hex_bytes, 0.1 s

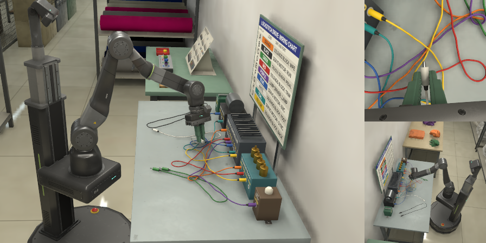R 122 822 1542, 18 95 -24, -79 0 -61, 12. Base. Camera 921, 2 43 90, 100 -5 0

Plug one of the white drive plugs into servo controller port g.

86877D83589B7FD634FF8800800800
